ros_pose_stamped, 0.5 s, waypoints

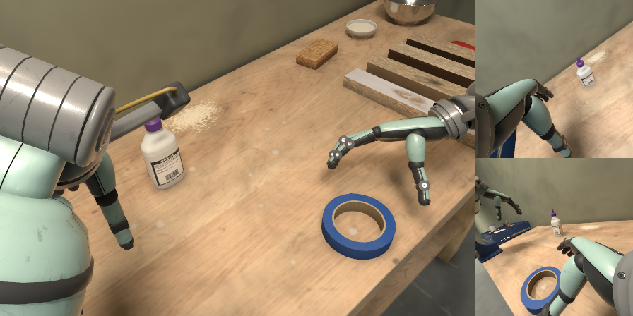R 412 -166 68, -20 75 -63, 93 34 10, 96, tips 15 -27 115, 21 120 115, 4 120 116, -13 121 113. L 537 200 208, 0 0 -100, -100 0 0, 96, tips 15 12 123, 21 -106 124, 4 -106 125, -13 -107 122. Camera 218 233 522, 59 -42 -69, -63 -77 -7
right_pose: {position: {x: 0.4116, y: -0.1658, z: 0.0682}, orientation: {x: -0.499, y: -0.753, z: -0.283, w: 0.323}}
right_gripper: {position: 0.0960}
right_thumb: {thumb_x: 0.0148, thumb_y: -0.0265, thumb_z: 0.1148}
right_index: {index_x: 0.0212, index_y: 0.1204, index_z: 0.1149}
right_middle: {middle_x: 0.0041, middle_y: 0.1202, middle_z: 0.1162}
right_ring: {ring_x: -0.0126, ring_y: 0.1209, ring_z: 0.1126}
left_pose: {position: {x: 0.5366, y: 0.1996, z: 0.2075}, orientation: {x: -0.707, y: 0.707, z: 0.001, w: 0.001}}
left_gripper: {position: 0.0960}
left_thumb: {thumb_x: 0.0150, thumb_y: 0.0120, thumb_z: 0.1231}
left_index: {index_x: 0.0211, index_y: -0.1056, index_z: 0.1242}
left_middle: {middle_x: 0.0039, middle_y: -0.1062, middle_z: 0.1253}
left_ring: {ring_x: -0.0126, ring_y: -0.1069, ring_z: 0.1215}

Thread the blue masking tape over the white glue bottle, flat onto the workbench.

right_pose: {position: {x: 0.4029, y: -0.1339, z: 0.0391}, orientation: {x: -0.499, y: -0.753, z: -0.283, w: 0.323}}
right_thumb: {thumb_x: 0.0144, thumb_y: -0.0269, thumb_z: 0.1143}
right_index: {index_x: 0.0212, index_y: 0.1197, index_z: 0.1147}
right_middle: {middle_x: 0.0041, middle_y: 0.1202, middle_z: 0.1163}
left_pose: {position: {x: 0.5365, y: 0.1996, z: 0.2075}, orientation: {x: -0.707, y: 0.707, z: 0.001, w: 0.001}}
